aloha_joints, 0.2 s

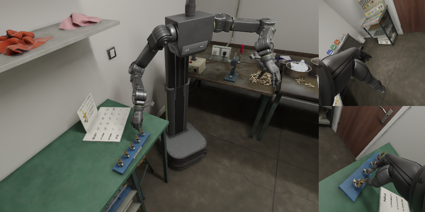R joints -32 28 29 112 17 -58 33, 314 -504 105, 0 -1 -100, 76 -65 1, 9, tips 12 24 105, 13 55 105, 6 36 62, -8 34 55, -18 33 50. L joints 80 61 -87 118 50 -69 64, 524 221 316, 0 0 -100, -100 0 0, 81, tips 13 10 103, 18 -89 104, 3 -90 105, -11 -90 102, -24 -88 86. Torso joints 928. Base. Camera 1047 -675 880, -71 30 -64, 44 90 -6
[1.399, 1.056, -1.514, 2.057, 0.880, -1.203, 1.123, 1.00, 0.013, 0.010, 0.103, 0.018, -0.089, 0.104, 0.003, -0.090, 0.105, -0.011, -0.090, 0.102, -0.024, -0.088, 0.086, -0.564, 0.484, 0.502, 1.948, 0.302, -1.015, 0.573, 0.12, 0.012, 0.024, 0.105, 0.013, 0.055, 0.105, 0.006, 0.036, 0.062, -0.008, 0.034, 0.055, -0.018, 0.033, 0.050, 0.928, 0.000, 0.000, 0.000]

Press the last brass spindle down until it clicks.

[1.399, 1.056, -1.514, 2.058, 0.879, -1.204, 1.123, 1.00, 0.013, 0.010, 0.103, 0.018, -0.089, 0.104, 0.003, -0.090, 0.105, -0.011, -0.090, 0.102, -0.024, -0.088, 0.086, -0.548, 0.491, 0.491, 1.903, 0.319, -0.993, 0.563, 0.11, 0.013, 0.023, 0.104, 0.013, 0.055, 0.105, 0.006, 0.037, 0.062, -0.008, 0.034, 0.055, -0.018, 0.033, 0.050, 0.928, 0.000, 0.000, 0.000]
